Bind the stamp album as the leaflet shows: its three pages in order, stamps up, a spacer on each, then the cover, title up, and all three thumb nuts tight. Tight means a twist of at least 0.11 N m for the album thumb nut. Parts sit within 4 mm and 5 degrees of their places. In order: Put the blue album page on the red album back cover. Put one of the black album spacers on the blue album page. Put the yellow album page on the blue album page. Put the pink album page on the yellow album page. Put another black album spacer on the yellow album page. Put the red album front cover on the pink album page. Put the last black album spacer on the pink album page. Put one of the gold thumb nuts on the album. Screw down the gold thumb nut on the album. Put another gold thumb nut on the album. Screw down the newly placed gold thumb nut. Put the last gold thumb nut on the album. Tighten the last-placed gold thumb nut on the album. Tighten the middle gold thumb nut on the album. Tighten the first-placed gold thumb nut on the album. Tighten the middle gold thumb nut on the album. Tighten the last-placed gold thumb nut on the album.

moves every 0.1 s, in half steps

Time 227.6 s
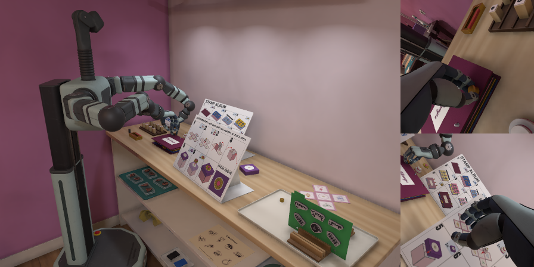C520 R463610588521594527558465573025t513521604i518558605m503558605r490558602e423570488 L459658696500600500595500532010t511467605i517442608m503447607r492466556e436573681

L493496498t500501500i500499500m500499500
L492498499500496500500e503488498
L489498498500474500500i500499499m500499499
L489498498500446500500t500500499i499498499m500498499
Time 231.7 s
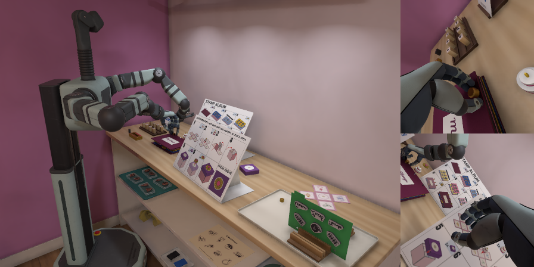C520 R463610588521594527558465573025t513521604i518558605m503558605r490558602e423570488 L458658696500600500580500441021t513477605i519443606m504443605r492466556e438561674

Lt501490500i499504500m500504501
Lt501491499i499506499m500505500
Lt501492498i499506499m500506499
L497498500t500489497i500506499m500507498
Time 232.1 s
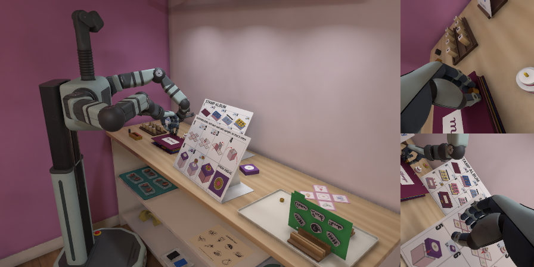C520 R463610588521594527558465573025t513521604i518558605m503558605r490558602e423570488 L458658696500600500580500440010t514470605i518447606m503447606r492466556e438561674

Lt500487496i500506499m500507498
Lt500485496i500507499m501507498
Lt499484495
Lt499483494
Lt498484494
L497498500500504500500
L497498500502528499500
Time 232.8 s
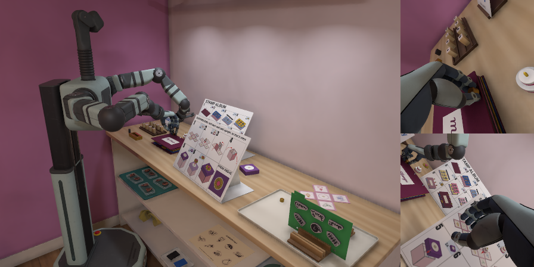C520 R463610588521594527558465573025t513521604i518558605m503558605r490558602e423570488 L458658696500600500580500440009t513469605i518447607m503447607r492466556e438560673

L497498500502556499500
L494498499500578500500
L494500499500588500500
L497500500502596499500
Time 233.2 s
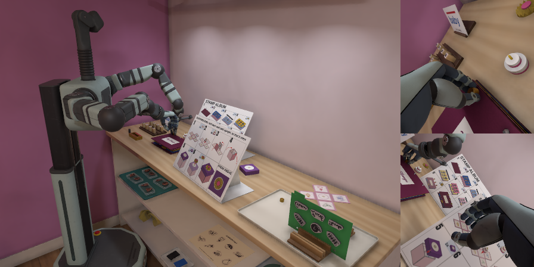C520 R463610588521594527558465573025t513521604i518558605m503558605r490558602e423570488 L458658695500600500540500408009t512469605i518448607m503447607r492466556e436553673

L497498500502598499500
L497500500500596500500
L496500501500592500500
L496500501499586498500
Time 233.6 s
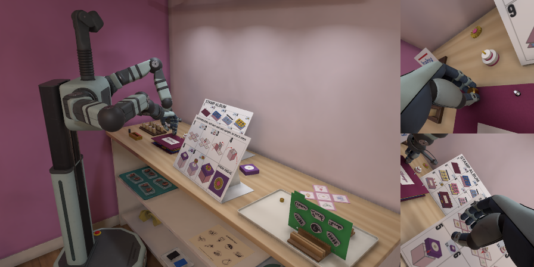C520 R463610588521594527558465573025t513521604i518558605m503558605r490558602e423570488 L457658695500600500472500404009t512469605i518448607m503447607r492466556e433546676

L497500502499580498500
L497500502500574500500
L498500501502570499500
L500500503500566500500
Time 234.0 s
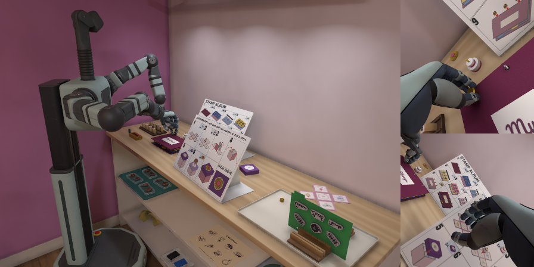C520 R463610588521594527558465573025t513521604i518558605m503558605r490558602e423570488 L457658695500600500426500433009t512469605i518448607m503447607r492466556e425542687

L500500503500564500500
L500500503500564500500
L500498503499564498500
L500498503499568498500
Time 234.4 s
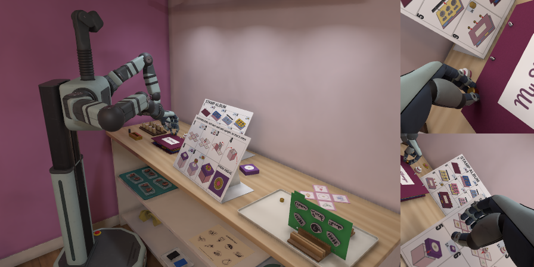C520 R463610588522594527558465573025t513521604i518558605m503558605r490558602e423570488 L456658695500600500404500473009t512469605i518448607m503447607r492466556e416542697

L501500504500572500500
L501500502500578500500
L501500502500584500500
L500498503500592500500
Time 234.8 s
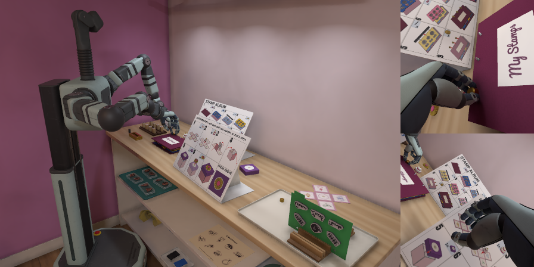C520 R463610588522594527558465573025t513521604i518558605m503558605r490558602e423570488 L457658696500600501404500527009t512469605i518448607m503447607r492466556e413545702

L500498503500598500500
L501498502500602500500
L501498502501604502500
L500498500501606502500
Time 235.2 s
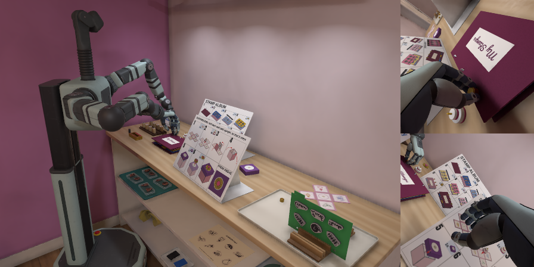C520 R463610588521594527558466573025t513521604i518558605m503558605r490558602e423570488 L457658696501600500446500584009t512469605i519448607m503447607r492466556e418552701

L500498500501608502500
L500498500501608502500
L500498497501608502500
L500496497501606502500
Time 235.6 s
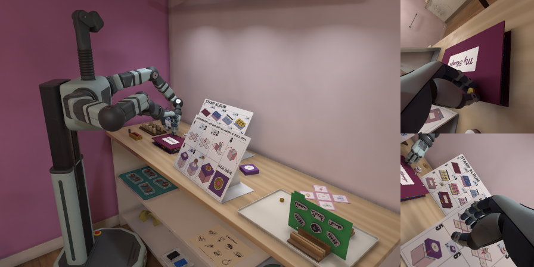C520 R463610588521594527558466573025t513521604i518558605m503558605r490558602e423570488 L457658697501600500521500598009t512469605i519448607m503447607r492466556e425563696

L499496496503602500500
L499496496502598499500
L499496496502592499500
L498496497503582500500
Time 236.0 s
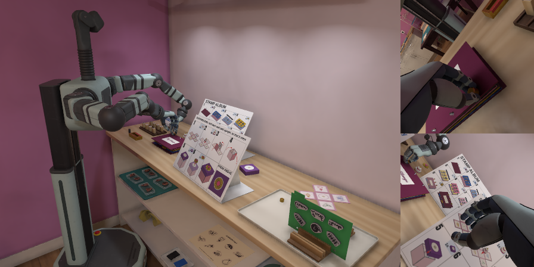C520 R463610588521594527558466573025t513521604i518558605m503558605r490558602e423570488 L458658697501600499580500560009t512469605i519448607m503447607r492466556e432571688

L496496495503566500500e532508446
L498496497501538502500
L498496497500514500500
hold
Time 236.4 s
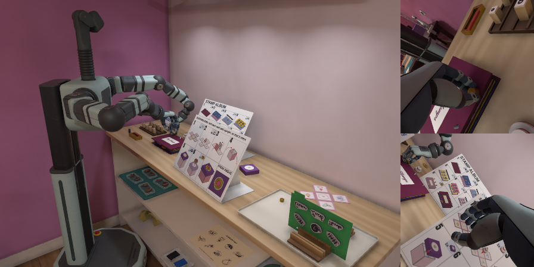C520 R463610588521594527558465573025t513521604i518558605m503558605r490558602e423570488 L458658696500600500595500531009t512469605i519448607m503447607r492466556e436573680

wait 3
L496496498
hold
hold
Lt499498499i500503499m500504499
Lt501500500i500501500m500501500
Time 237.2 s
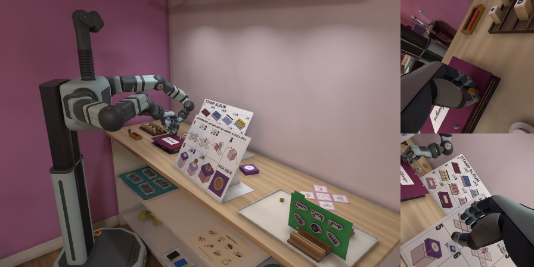C520 R463610588521594527558465573025t513521604i518558605m503558605r490558602e423570488 L458658697500600500595500532010t512470605i519448607m503447607r492466556e436572680

Lt500501500i500499500m500499500
L496492498
L496476498i499499500m500499500e504472492
L498456497500496500500t500500499i499499500m500499500e502452493
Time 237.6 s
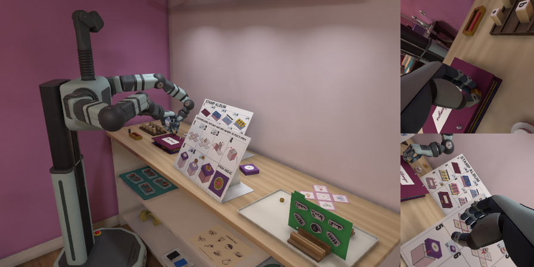C520 R463610588521594527558466573025t513521604i518558605m503558605r490558602e423570488 L458655697500600500595500532013t512471605i518446607m503445607r492466556e437570679

L503438490499482498500t500504499i499496499m500495499
L511434482496462495500t500508500i501495499m501494499
L520442477495442494500t500510500i501493499m501492499
L527450472492430493500i502496499m502496499
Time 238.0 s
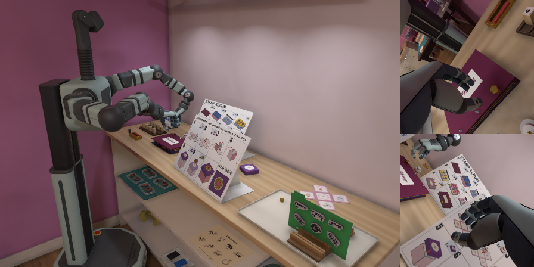C520 R463610588521594527558465573025t513521604i518558605m503558605r490558602e423570488 L462642693504600498580498560027t512479605i519440606m504438606r492466556e433558684

L531454471490424493500i501499499m501499499
L535454471490424493500m501502499
L538452474491424494500
L541450474491424494500
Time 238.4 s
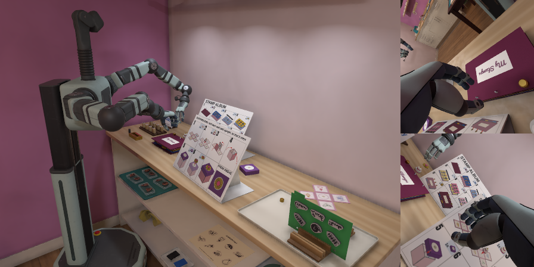C520 R463610588521594527558465573025t513521604i518558605m503558605r490558602e423570488 L470633687510599496536500593029t512482605i520440605m505439605r492466556e425549692

L541448474488424494500m500501500
L542448476488424494500
L540446480488424494500
L539444483488424494500
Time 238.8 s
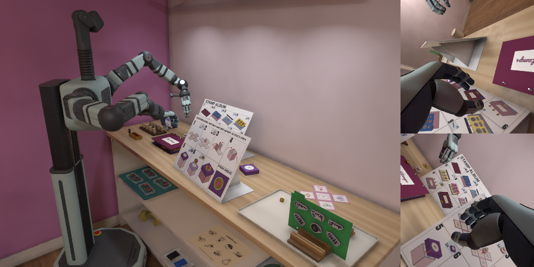C520 R463610588521594527558466573025t513521604i518558605m503558605r490558602e423570488 L480622682517598495481508598029t512482605i520440605m505440605r492466556e417539694

L538442484486424495500
L535442483486424495500
L530442487488424494500
L526440491488424494500
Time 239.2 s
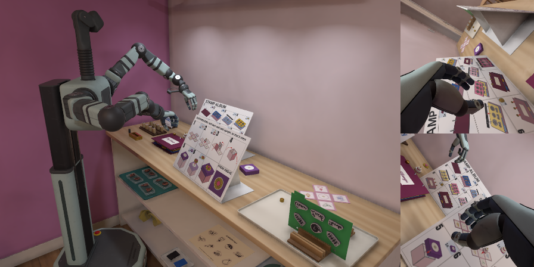C520 R463610588521594527558466573025t513521604i518558605m503558605r490558602e423570488 L488610680522597497433518572029t512482605i520440605m505440605r492466556e408527692

L522438493487424492500
L516436495488426491500
L512438499488426491500
L507440500487426490500
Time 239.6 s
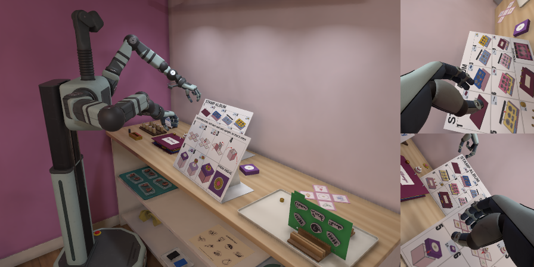C520 R463610588521594527558465573025t513521604i518558605m503558605r490558602e423570488 L492598679528596501407527524029t512482605i520440605m505440605r492466556e400516685

L503444500489428488500
L501448502489436488500
L500458503490450490500
L500472503492464493500
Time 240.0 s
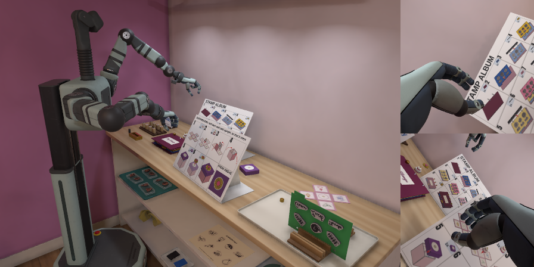C520 R463610588521594527558465573025t513521604i518558605m503558605r490558602e423570488 L493588680534594507408534482029t512482605i520440605m505440605r492466556e397508672

L498486501498480497500
L498496501
hold
hold
hold
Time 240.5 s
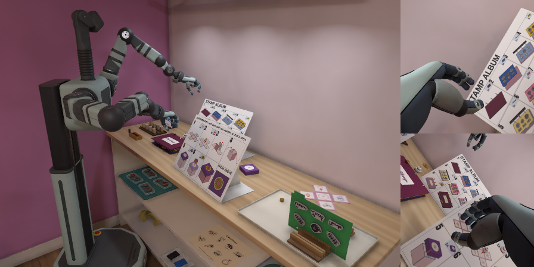C520 R463610588521594527558465573025t513521604i518558605m503558605r490558602e423570488 L493587680534594509409535477029t512482605i520440605m505440605r492466556e397507668

hold
L497500500
L498502501
hold
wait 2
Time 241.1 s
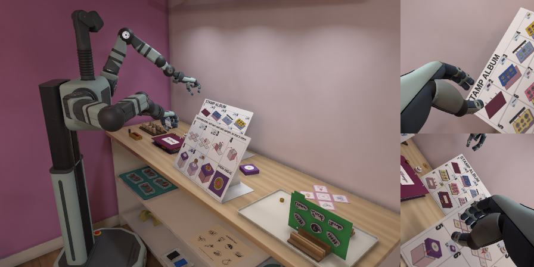C520 R463610588521594527558465573025t513521604i518558605m503558605r490558602e423570488 L493587680534594509409535477029t512482605i520440605m505440605r492466556e398507668

hold
B501498499
B505493494
B511486488
B518479481
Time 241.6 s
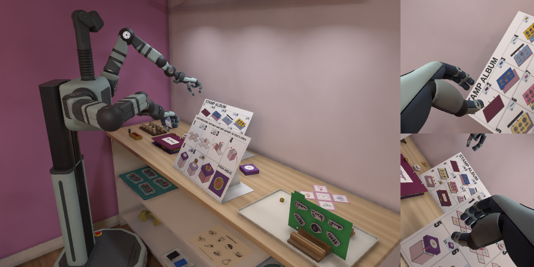C520 R464610586522594526559466573025t513521604i518558605m503558605r490558602e423570485 L494587678534594508409535478029t512482605i520440605m505440605r492466556e401507665

B524471475
B528464469
L499498493 B532458464
L496496496500500500500 B536454459
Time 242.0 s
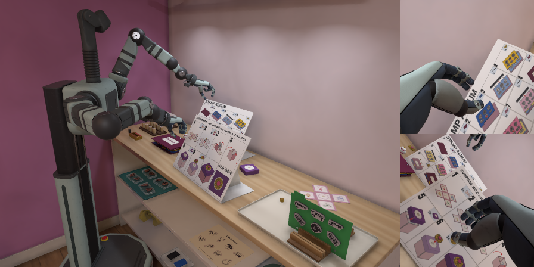C520 R476611560524594525566466567025t513521604i518558605m503558605r490558602e425570465 L515588649534594505407535486029t512482605i520440605m505440605r492466556e419507646

L493496498 B539449456
B541446454
B542444452
B543443451
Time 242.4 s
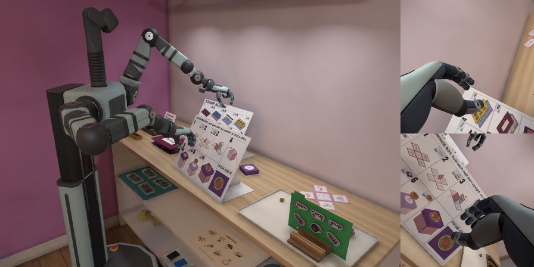C520 R487610521527594521574466558025t513521604i518558605m503558605r490558602e424570434 L537588604534594500406534499029t512482605i520440605m505440605r492466556e442507615

B543443451
B542445452
B540448454
B538451458
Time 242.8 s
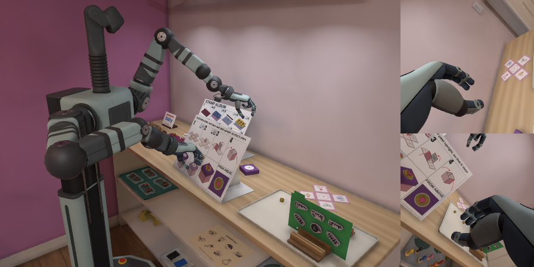C520 R493610479530594517581465547025t513521604i518558605m503558605r490558602e418570402 L554588554534594496407534512029t512482605i520440605m505440605r492466556e461507579

B534455462
B530461466
B526467471
B521474477
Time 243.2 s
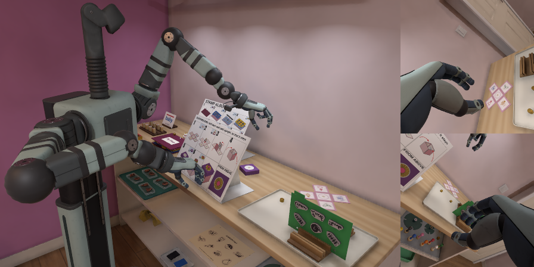C520 R493610449532594514586465538025t513521604i518558605m503558605r490558602e411570380 L562587517534594493409534522029t512482605i520440605m505440605r492466556e472507551

B515481484
B509489490
hold
hold
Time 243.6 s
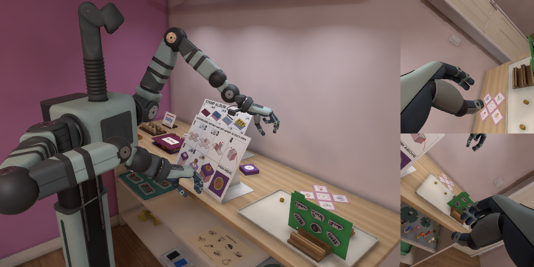C520 R493610439532594513587465535025t513521604i518558605m503558605r490558602e409570373 L564587505533594491409534525029t512482605i520440605m505440605r492466556e475507542

hold
hold
hold
hold
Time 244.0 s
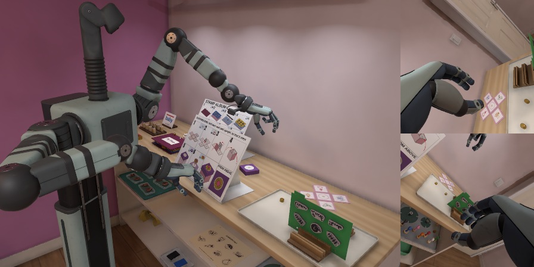C520 R493610440532594513587465535025t513521604i518558605m503558605r490558602e409570373 L564587506533594491409535524029t512482605i520440605m505440605r492466556e475507542

hold
hold
hold
hold
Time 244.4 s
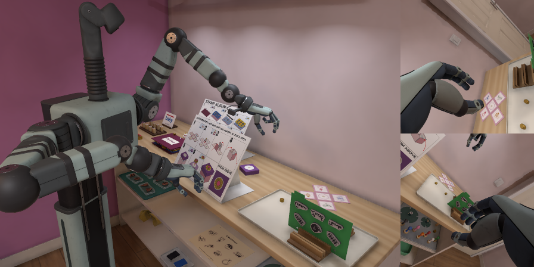C520 R493610440532594513587465535025t513521604i518558605m503558605r490558602e409570373 L564587506533594491409535525029t512482605i520440605m505440605r492466556e475507542

L511514494
L527532488502500501500
L545552480501500503500
L556566476501500503500
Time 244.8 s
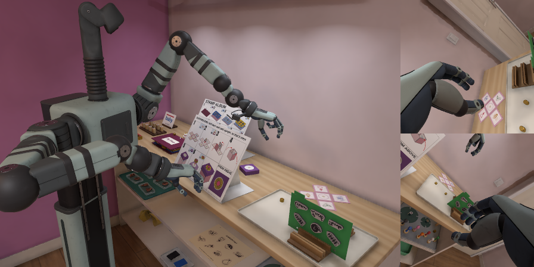C520 R493610440532594513587465535025t513521604i518558605m503558605r490558602e409570373 L568592504533594492409534525029t512482605i520440605m505440605r492466556e482511538

L561576474500500504500
L561580474502502505500
L558584477501502507500
L557586479501502507500
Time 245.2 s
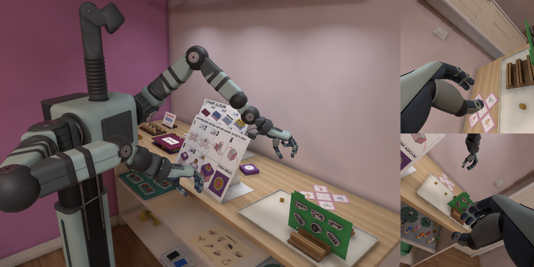C520 R493610440532594513587465535025t513521604i518558605m503558605r490558602e409570373 L581609498529595493408530526029t512482605i520440605m505440605r492466556e497525531

L554588482502502510500
L549592482503500512500
L544596484504500517500
L536598487504502521500
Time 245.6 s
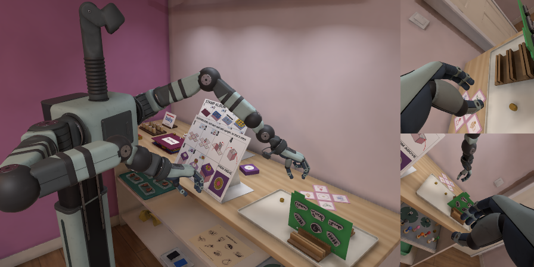C520 R493610440532594513587465535025t513521604i518558605m503558605r490558602e409570373 L593631494518598495406519527029t512482605i520440605m505440605r492466556e508545524

L525594491505502524500
L518588495507500525500
L509568495505500518500
L503546499502500510500
